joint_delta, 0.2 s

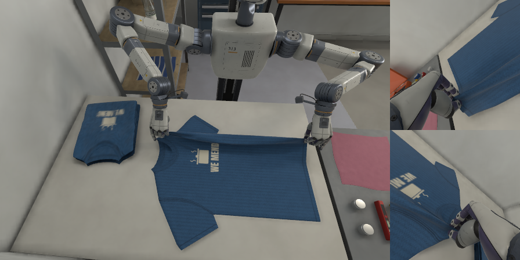R joints -27 117 17 124 70 -44 61, 500 -329 891, -1 0 -100, 100 0 -1, 0, tips 16 32 123, 21 47 125, 3 47 125, -12 47 122, -28 85 110. L joints 78 74 -73 126 61 -74 54, 501 293 891, 0 0 -100, -100 0 0, 0, tips 16 -32 123, 21 -47 124, 4 -44 124, -12 -46 122, -28 -85 110. Torso joints 569. Base. Camera 950 -146 1641, -54 -6 -84, -8 100 -2

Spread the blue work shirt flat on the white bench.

R499508506492513502494500t504537481i497478489m503490494l500500500 L505494504491506495493500t504464483i497521489m502508495r500500500l500498500 B500500500
